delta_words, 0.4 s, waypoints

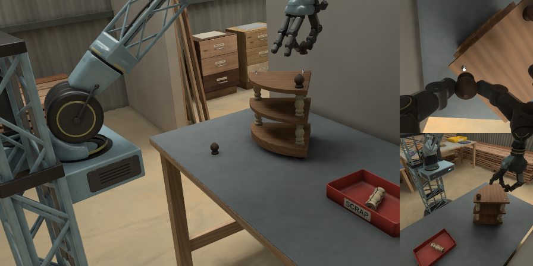R 332 323 1461, -1 100 0, -88 -1 -48, 25, tips 0 -26 175, 30 94 177, 0 22 177, -30 103 174. Base. Camera 684, -4 39 92, 99 10 0

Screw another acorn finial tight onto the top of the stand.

R right 2 down 6 away 8 ccw 6 close 15t500518493i500500500m500472488r500505496 B500500500
